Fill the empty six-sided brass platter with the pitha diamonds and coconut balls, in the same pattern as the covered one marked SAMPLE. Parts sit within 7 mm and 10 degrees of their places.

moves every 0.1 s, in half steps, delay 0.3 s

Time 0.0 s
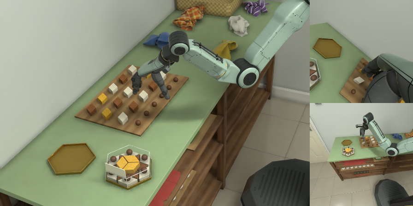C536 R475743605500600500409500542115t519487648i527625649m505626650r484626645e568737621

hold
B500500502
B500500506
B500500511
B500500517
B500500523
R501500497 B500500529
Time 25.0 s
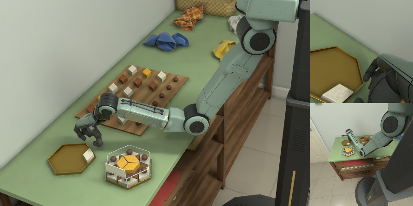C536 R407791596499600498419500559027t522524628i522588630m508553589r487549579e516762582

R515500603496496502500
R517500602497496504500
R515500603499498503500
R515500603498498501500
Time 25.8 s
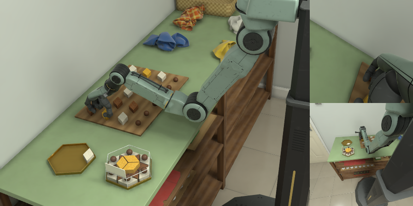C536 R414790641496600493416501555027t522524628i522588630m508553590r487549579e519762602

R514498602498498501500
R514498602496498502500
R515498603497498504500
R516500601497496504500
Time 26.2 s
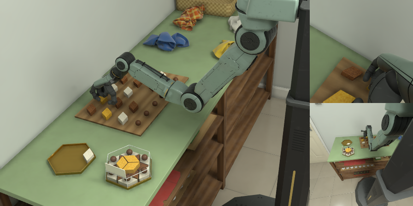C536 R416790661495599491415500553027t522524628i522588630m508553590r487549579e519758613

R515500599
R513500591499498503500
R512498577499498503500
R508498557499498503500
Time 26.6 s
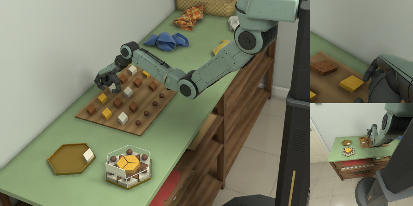C536 R420790687494599488413501550027t522524628i522588630m508553590r487549579e517751627

R504500537
R502500517500500500500
R500498504
hold
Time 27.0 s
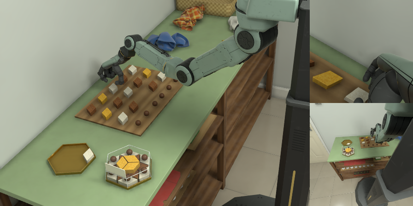C536 R422790702493599486412500548027t522524628i522588630m508553590r487549579e515742638

hold
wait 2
R501500497
R498500496
R498500496
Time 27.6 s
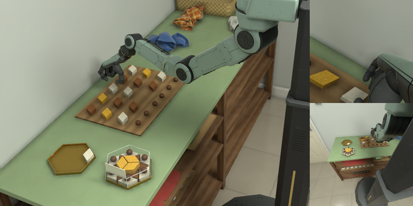C536 R422790704493599486413500548027t522524628i522588630m508553590r487549579e515740640

R499500498
hold
hold
R501514502
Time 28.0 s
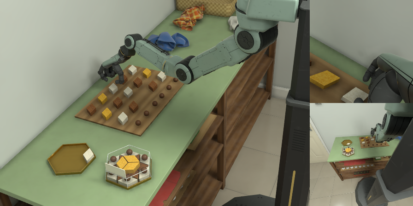C536 R422790703493599486413500548027t522524628i522588630m508553590r487549579e515740639

R502528504
R501538502
R500540500
R500532500
R500518500
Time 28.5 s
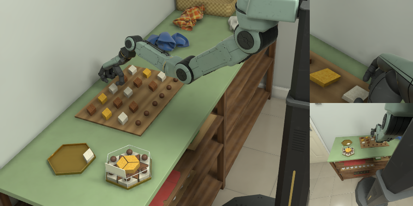C536 R422792703493599486413500548027t522524628i522588630m508553590r487549579e515740639

R501508502
hold
hold
hold
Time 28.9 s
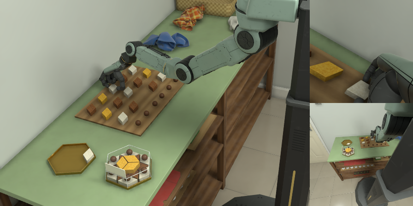C536 R422800703493599486412500548027t522524628i522588630m508553590r487549579e515740640

Rt500502500i500499500
Rt500505500i501495500
hold
Rt500504500i500495500
Rt500499500i499500500
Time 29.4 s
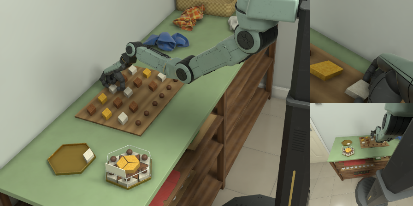C536 R422800704493599486413500548026t522525628i522588630m508553590r487549579e515740640

Rt500500499i500499500m500500499r500500499
Rt500502499i500496499m500500496r500500496
hold
Rt501504500i501496499m500500496r500500496
R500492500i501495499m500500496r500500497
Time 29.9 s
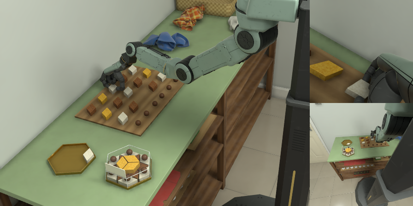C536 R422800704493599486413500548022t522527628i523584630m508553589r487549579e515740640

R500484500t500504499m500500496r500500497
R499472498t500505499m500500496r500501497
R499464494m500500496r500501497
R490462478
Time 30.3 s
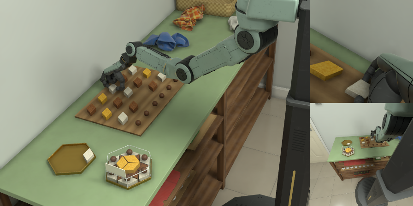C536 R422800704493599486413500548020t523529629i523582630m508553585r487549575e515740640

R481466456m500500497r500501497
R469474430
R463484415t500504499i500495499m500501498r500501498
R460490408
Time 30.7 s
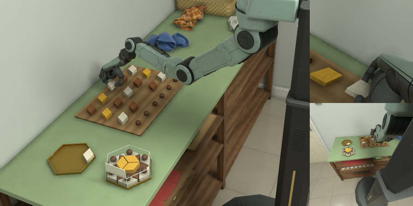C536 R421793702492599486413500549018t522530629i523581630m508553579r487550570e515742638

R459496406
R459498406
R459500406
R459500406
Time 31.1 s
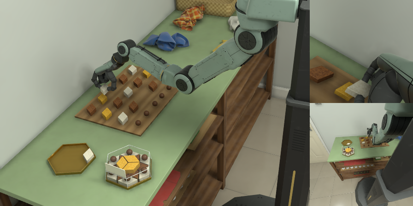C536 R415789687492599487413500549018t522530629i523581631m508553576r487551568e513747628

R459500406498500501500
R459500406t500505498i501495498r499501500
R459498406
R459498406
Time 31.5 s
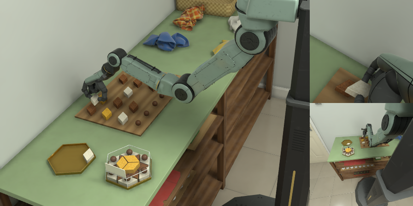C536 R404788663493599487413500549017t522531629i523580631m508554576r487551568e510750618

R459500406
R459500406
R460498408
R460498408
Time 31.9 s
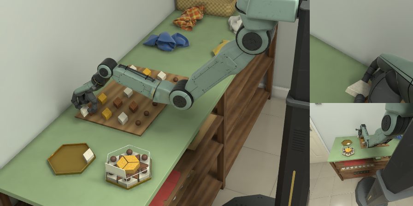C536 R395788642492599486413500549016t522532628i523580630m508554576r486552568e506751608

R460500405
R460500405500502500500
R460500408
R460502408
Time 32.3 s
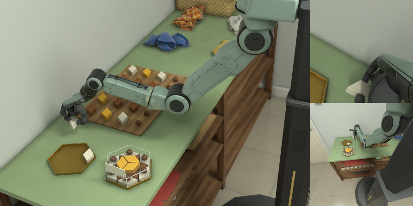C536 R386788621492599486413500549015t522532628i523580630m508554576r486552568e501749599

R460504410
R464510417
R471514429
R480514450
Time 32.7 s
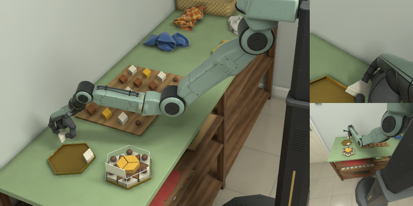C536 R378789603492599486413500550015t522532628i523580630m508554576r486552568e495744590

R486512469
R494506485
hold
R500500500
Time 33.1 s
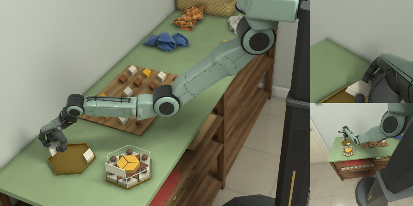C536 R371791585493599486413501549015t522532628i523579630m508554576r486552568e489737582

hold
hold
hold
hold
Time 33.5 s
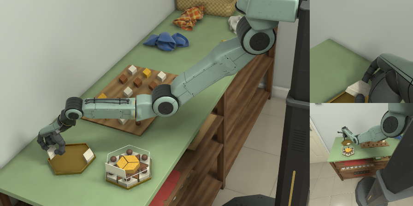C536 R369793582492599486413500549015t522532628i523579630m508554576r486552568e488736581

R502498504t501503500
R501498506
hold
hold
hold
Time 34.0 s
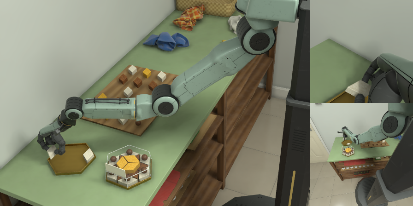C536 R369793583492599486413500549015t523532628i523579630m508554576r486552568e488736582

R502516499
R502530499
R502532499
R500524500
R499518498
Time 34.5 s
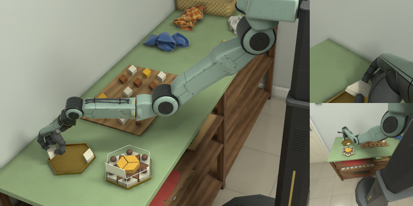C536 R369793583492599486413500549015t523532629i523579630m508554576r486552568e488736582

R497512499
R496508500
R496506500
R497502499
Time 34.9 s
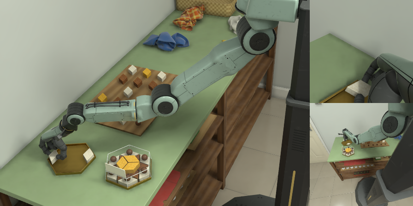C536 R370800583492599486413500549015t523532629i523579630m508554576r486552568e488736582

hold
hold
Rt500502499i500498499
Rt499500500i500499500
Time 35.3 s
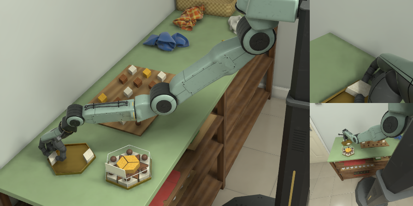C536 R369801583492599486413500549015t523532629i523579630m508554576r486552568e487734582

Rt500499500i500501500
hold
Rt501499500i500501500
Rt500498500i500501500
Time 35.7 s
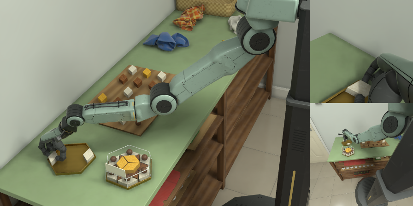C536 R369801583492599486413500549015t523532629i523580630m508554576r486552568e487735582

Rt500494500i499505499m500500501r500500501
R501500502t500491501i499508499m500499506r500498505
Rt499495500i499506500m500500507r501497508
Rt500499499i500502500m500500507r501497508
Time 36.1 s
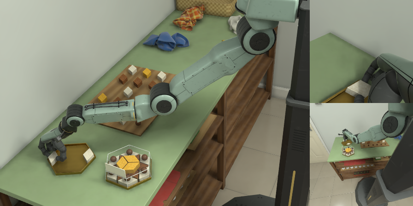C536 R369801583492599486413500549018t523530629i523582631m508554576r486552568e487735582

R500496500m500500507r500499506
R500492500t500501500m500499506
R500486500r500500502
R500478500
